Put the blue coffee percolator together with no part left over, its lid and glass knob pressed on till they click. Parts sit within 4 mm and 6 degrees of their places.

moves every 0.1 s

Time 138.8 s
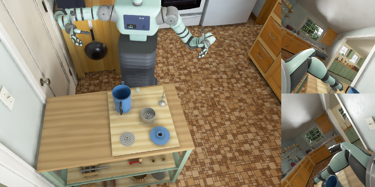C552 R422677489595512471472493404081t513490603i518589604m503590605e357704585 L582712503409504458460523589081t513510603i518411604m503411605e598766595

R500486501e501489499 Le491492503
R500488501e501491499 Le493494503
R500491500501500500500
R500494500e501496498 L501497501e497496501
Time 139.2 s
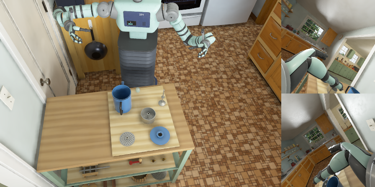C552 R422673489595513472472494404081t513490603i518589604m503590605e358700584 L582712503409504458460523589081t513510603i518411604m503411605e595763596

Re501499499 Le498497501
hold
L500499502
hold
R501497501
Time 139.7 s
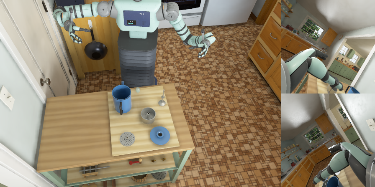C552 R422673488595513472472494404081t513490603i518589604m503590605e358699584 L582712503409504458460523589081t513510603i518411604m503411605e594762596

hold
L500498501 B500502495
B500506486
B500511476
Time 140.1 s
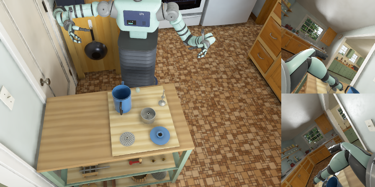C552 R420673490595512470470494405081t513490603i518589604m503590605e359699587 L581712501408505460462523590081t513510603i518411604m503411605e595762594

B500516466
B501520457
B501524448
B501527441
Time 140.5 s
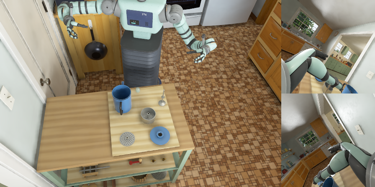C552 R415673499590513458458494409081t513490603i518589604m503590605e366699603 L575712489404504472474523594081t513510603i518411604m503411605e601762580

B502530435
B502532429
B502534425
B502535423
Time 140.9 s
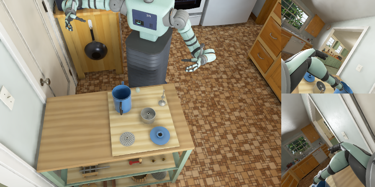C552 R407673516579512439440494420081t513490603i518589604m503590605e382699628 L562712472400504494495523597081t513510603i518411604m503411605e607762555

B503535423
B503535424
B502534425
B502533428
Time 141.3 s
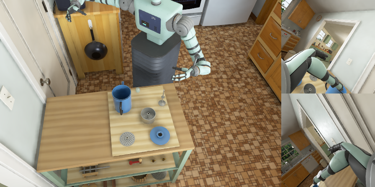C552 R403673535562513423423494437081t513490603i518589604m503590605e405699651 L543712456402504517518523596081t513510603i518411604m503411605e606762526

B502531433
B501528439
B501524446
B501520455
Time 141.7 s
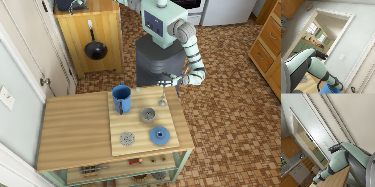C552 R404673551546513412412494453081t513490603i518589604m503590605e427699664 L526712447407504536536523590081t513510603i518411604m503411605e601762504

B501517464
B500512473
B500507483
hold
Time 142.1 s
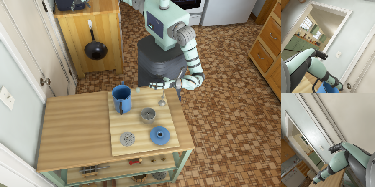C552 R405673558538513408408494461081t513490603i518589604m503590605e438699669 L517712444410504544544523587081t513510603i518411604m503411605e597762494

hold
hold
hold
hold
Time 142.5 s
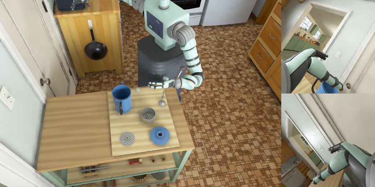C552 R404673559538513408408494461081t513490603i518589604m503590605e438699669 L517712445410504544544523587081t513510603i518411604m503411605e597762494

hold
L503501501497502498500t500495501i500505501m500506500
L504502502494503496500t500489501i500511501m500511500
L505504503492505494500t500489501i500512501m500512500
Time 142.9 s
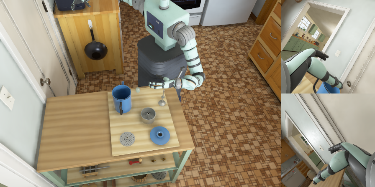C552 R405673559538513408408494461081t513490603i518589604m503590605e438699669 L518713445412509546546526585077t513506604i518417605m503416605e598761493

L507506504489507492500t500488500i500511500m500512500
L508507504487508491500t500489500i500511500m500512500
L508508504487508491500t500488500i500511500m500512500
L507508504487508491500t500488500i500511500m500512500
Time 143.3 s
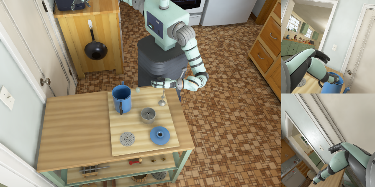C552 R405673559538513408408494461081t513490603i518589604m503590605e438699669 L521717446420529552559533573048t513492605i518431606m504431605e602757490

L507507505487508491500t500489500i500512500m500512500
L507507505487507490500t500490500i500508500m500508500
L507507505487507490500t500495500i500506500m500505500e506490491
L507507505487508491500t500497500i500503500m500503500e504491492
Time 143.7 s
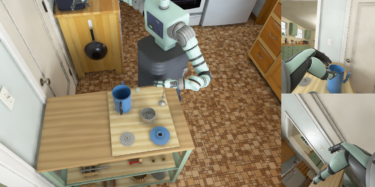C552 R405673559538513408408494461081t513490603i518589604m503590605e438699669 L524722448432551552572537559026t513480605i518442606m504442605e606752486

L507507505487508491500t500498499i500504499e506489492
L507508505487508490500t501488497i500509498m500505499e507488492
L506508505488508490500t500498499i500502499m500501499
L506507505488508491500t501492498i500505499m500503499
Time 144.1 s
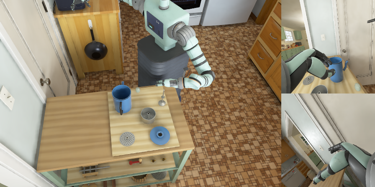C552 R405673559538513408408494461081t513490603i518589604m503590605e438699669 L527727450447570548584535542013t513473603i518449604m504446605e609747483

L506508506487508491500t499504501i500496501m500498500
L506508506487508491500i500496501
L507508506487508491500m500498501
L507508506487508490500t500502501
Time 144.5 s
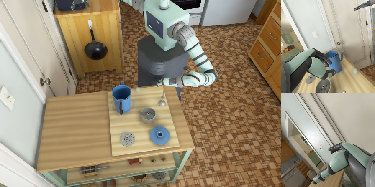C552 R405673559538513408408494461081t513490603i518589604m503590605e438699669 L530732452463585538592529524019t513476604i518445605m504444605e612743481

L506508506487508490500e503492496
L506508506487508491500e501494497
L506508506487507491500e503494498
L506509506487507491500
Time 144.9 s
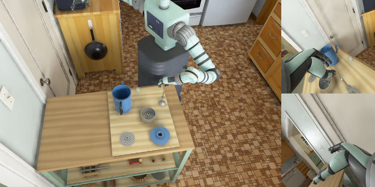C552 R405673559538513408408494461081t513490603i518589604m503590605e438699669 L533736454480595523598518508020t513477605i518444605m504444605e613740480

L505509506487508491500
L505509505488508491500
L505509505489507491500
L503506504491505493500
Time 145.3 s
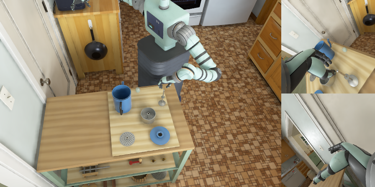C552 R405673559538513408408494461081t513490603i518589604m503590605e438699669 L536741456496600506600505494020t513477605i518444605m504444605e615737479

L501504502494504496500
L501501501497502498500
hold
L501499501
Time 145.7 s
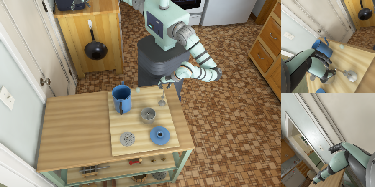C552 R405673559538513408408494461081t513490603i518589604m503590605e438699669 L536743456500600500600500491020t513477605i518444605m504444605e615736478

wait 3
L501498501
hold
L501498501
hold
hold
L501504501e497507503
L501511501e496512506
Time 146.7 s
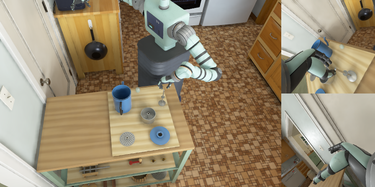C552 R405673559538513408408494461081t513490603i518589604m503590605e438699669 L536743456500600500600500491020t513477605i518444605m504444605e614737479

L501515501499501500500e497513508
L501515501t500497500i500503500m500503500e497513509
L501512501i500502500m500501500e497511508
L501509501t500492498i500504499m500503499
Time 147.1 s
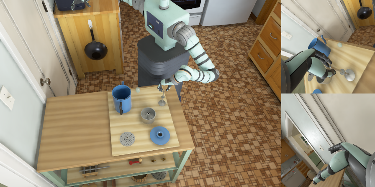C552 R405673559538513408408494461081t513490603i518589604m503590605e438699669 L536750456500600500599500490017t513475605i518446605m504446605e613743483

L501505501t500499500i500501500m500501500
Lt500496499i500503499m500502499
L500499500t500502501i500500501m500501501
Lt500499500i500501500m500501500
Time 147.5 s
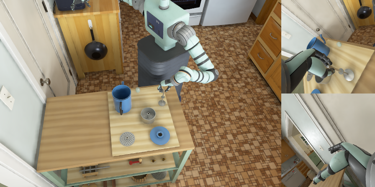C552 R405673559538513408408494461081t513490603i518589604m503590605e438699669 L536752456500600500599500490011t513472604i518448605m504447605e613744483

Lt500500501m500502501
Lt500496500i500505500m500505500
Lm500505500
Lt500495500i500504500m500506499
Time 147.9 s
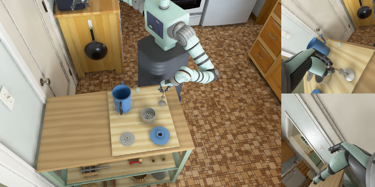C552 R405673559538513408408494461081t513490603i518589604m503590605e438699669 L536752456500600500599500490006t513470604i518451605m504451606e613744483

Lt500496500i500505500m500506500
Lt500496500i500506500m500505500
Lt500498499i500502499m500500499
Lt500494498i499503498m500500499
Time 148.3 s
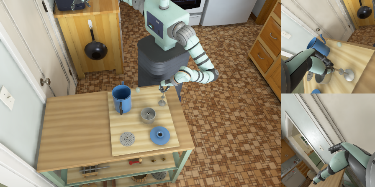C552 R405673559538513408408494461081t513490603i518589604m503590605e438699669 L536752456500600500599500490001t513468605i518454606m503455606e613744483

L501498501t501491496i499504497m500501498
L501491501t501492497
L501483500500499500500t501492498i500506498m500503499
L500472500500498500500t501493498
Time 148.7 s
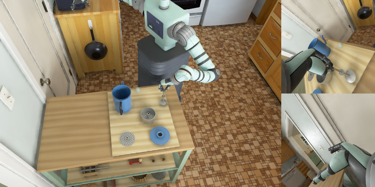C552 R405673559538513408408494461081t513490603i518589604m503590605e438699669 L536748456500600500600500491000t513466604i518454605m503454605e614741481

L499462501500496500500e503473481
L494455500500495500500e499467476
L487451499500494500500e496460472
L479452499501493500500e489455470
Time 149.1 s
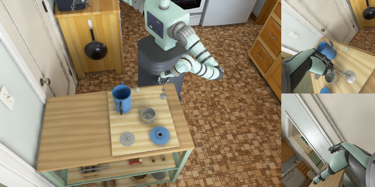C552 R405673559538513408408494461081t513490603i518589604m503590605e438699669 L533729456500600499600500498000t513465604i518456605m503454605e614725471

L472457498501493501500
L464464497500493501500
L458470497500493501500
L455477497500494501500
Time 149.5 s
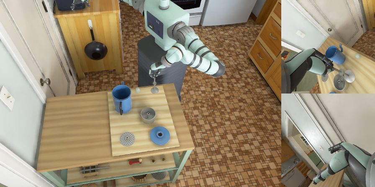C552 R405673559538513408408494461081t513490603i518589604m503590605e438699669 L517713454501600501600499509000t513465604i518456605m503454605e604703459

L455483497499494501500e472449488
L459488495499494502500e466474487
L461491495500495502500e458504482
L458493496500496501500e450515481
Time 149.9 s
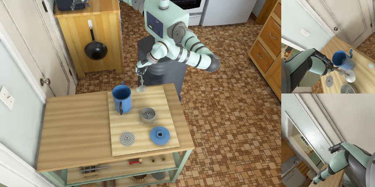C552 R405673559538513408408494461081t513490603i518589604m503590605e438699669 L498708452501600501598499518000t513465604i518456605m503454605e590690453

L453494496500496501500e443515484
L450496497499495501500e441513489
L453499499499495501500e447511494
L461501500499495501500
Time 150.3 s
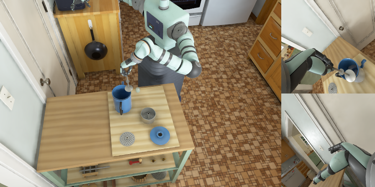C552 R404673559538513408408494461081t513490603i518589604m503590605e438699669 L478706450500600501597499526000t513465604i518456605m503454605e566695448

L475507500499496500500
L487509501
L496505501499500501500
L500501501
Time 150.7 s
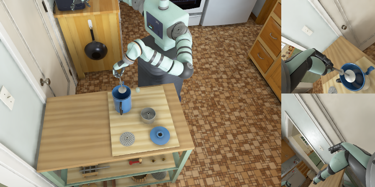C552 R405673559538513408408494461081t513490603i518589604m503590605e438699670 L470709449500600500596499530000t513465604i518456605m503454605e559697448

hold
hold
L501506501499500501500
L501515502498500503500
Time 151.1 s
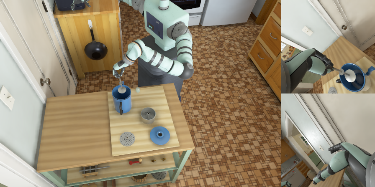C552 R405673559538513408408494461081t513490603i518589604m503590605e438699670 L470711450500600500596501529000t513465604i518456605m503454605e559698448

L502522503498500503500
L503528503498500503500
L502535501
L501541500
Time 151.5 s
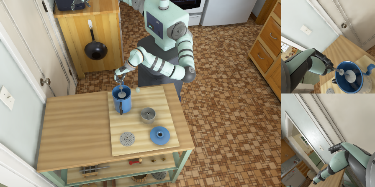C552 R405673559538513408408494461081t513490603i518589604m503590605e438699670 L470724450495600497595505529000t513465604i518456605m503454605e564706448

L501544500e505529505
L501543501
L501536501
L501529501
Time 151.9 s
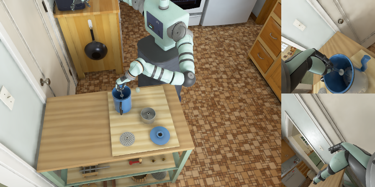C552 R405673559538513408408494461081t513490603i518589604m503590605e438699670 L470743450496600497595505529000t513465604i518456605m503454605e566717450

L501519501
L501512501
L501508500
L502506500
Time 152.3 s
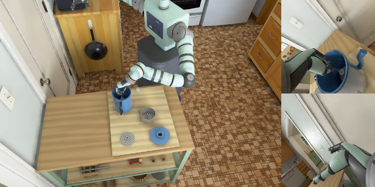C552 R405673559538513408408494461081t513490603i518589604m503590605e438699670 L470750450496600497595505529000t513465604i518456605m503454605e567721451

L501503500t500498499i499501499m500500499
L501501500t500505500i500494500m500495500
Lt500510500i500490500m500491500
Lt500511501i500490501m500491501
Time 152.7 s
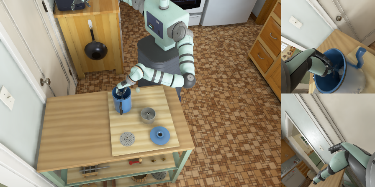C552 R405673559538513408408494461081t513490603i518589604m503590605e438699670 L470751450496600497595505529006t513469604i518451605m503450605e567722451

Lm501494500
Lt500503500m500498500
L501497501
L501489501
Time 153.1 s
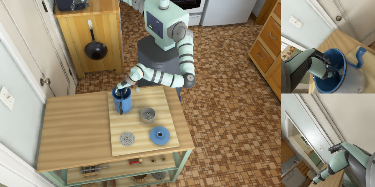C552 R405673559538513408408494461081t513490603i518589604m503590605e438699670 L470751450496600497595505529019t513476604i518445606m503445605e567722451

L502479500t500502500i500498500m500498500
L505468498500496500500t500505500i500496500m500496500
L511464495500493500500
L525478487501490499500t500503500
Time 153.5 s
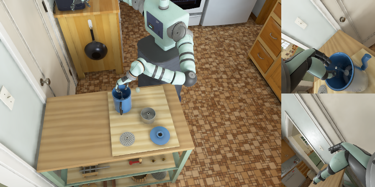C552 R405673559538513408408494461081t513490603i518589604m503590605e438699670 L472739449496600496594505535025t513480604i518442606m503442605e568714449

L538496480501488499500
L543507477501488499500e540492505
L543514477501489499500e538492507
L541518478501489499500e538491509
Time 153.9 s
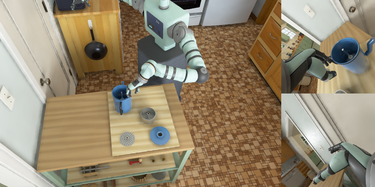C552 R405673559538513408408494461081t513490603i518589604m503590605e438699670 L490741440497600498586504551027t513480604i518441606m503441605e585708451

L539521479501490499500e533490510
L536524480501490499500
L534529482501489499500
L528533485500489499500
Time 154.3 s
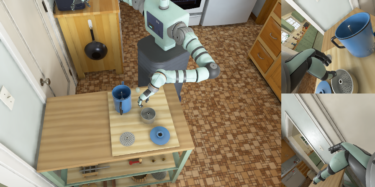C552 R405673559538513408408494461081t513490603i518589604m503590605e438699669 L506753431498600499577502564027t513480604i518441606m503441605e598704456

L521535489500490499500
L512529494500492499500
L505520499500495499500
L501510501
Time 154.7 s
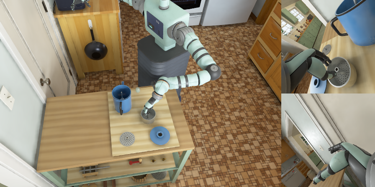C552 R405673559538513408408494461081t513490603i518589604m503590605e438699669 L512766427500600500569500573027t513480604i518441606m503441605e601710458

L500502501500499500500
hold
hold
L501506501
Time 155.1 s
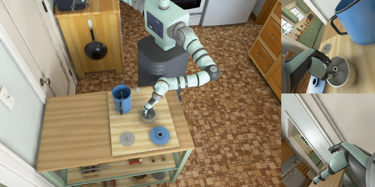C552 R405673559538513408408494461081t513490603i518589604m503590605e438699669 L512767427500600500568500573027t513480604i518441606m503441605e600711458

L501514501t500497500i500504500m500503500
L501516500t500498500i500502500m500501500
L500513500t500494499i500505499m500502499
L500507501t500496500i500503500m500503500
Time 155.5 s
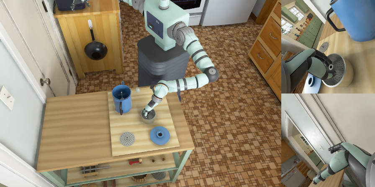C552 R405673559538513408408494461081t513490603i518589604m503590605e438699669 L512774427500600500568500573022t513478604i518444605m503443605e600717458

L501501501t500498500i500503500m500501500
Lt500501500i500501500m500501500
Lt500499500i500502500
Lt500499500i500503500m500502500
Lt500497500i500505500m500504500
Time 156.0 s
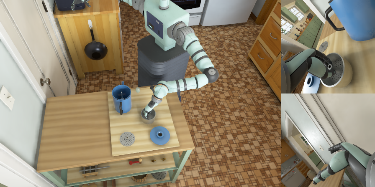C552 R405673559538513408408494461081t513490603i518589604m503590605e438699669 L512775427500600500568500573016t513475604i518448606m503445605e600717459

Lt500497501i500505500
Lt500497500i500506500m500505500
Lt500501500i500500499m500505500
Li500500499m500505500
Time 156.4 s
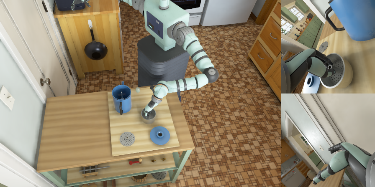C552 R405673559538513408408494461081t513490603i518589604m503590605e438699669 L512775427500600500568500573012t513475605i518450606m503451605e600717459

Lm500505500
Lm500505500
Lt500495499i500502499m500500499
Lt500494499
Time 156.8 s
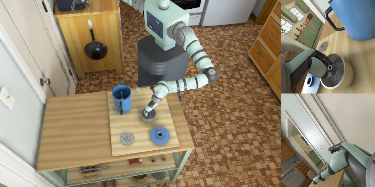C552 R405673559538513408408494461081t513490603i518589604m503590605e438699669 L512775427500600500568500573011t513475604i518451605m503453605e600717459

L501498501i500502500
L501492501m501501500
L501483500500501500500i499503499
L500472500500502500500t500496499i499504499m501503499
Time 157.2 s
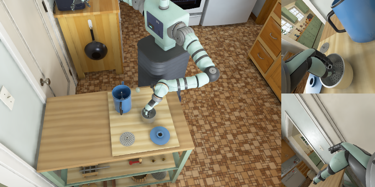C552 R405673559538513408408494461081t513490603i518589604m503590605e438699669 L512770427500600500569500573010t513474604i518450605m504452606e600714458

L499461501500503500500t500495499i499505499
L498453503500504500500t501494499m500503499
L495449504500504500500t501493498i500505498m500503499
L490449506500505500500
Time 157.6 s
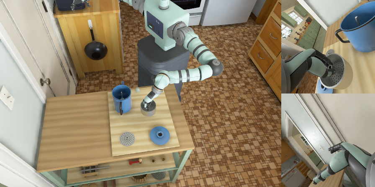C552 R405673559538513408408494461081t513490603i518589604m503590605e438699669 L510750428500600500573500568009t513474605i518451605m504453605e600700457

L485451509500505500500
L478455513500505500500
L471461517501506500500
L464472520501506500500
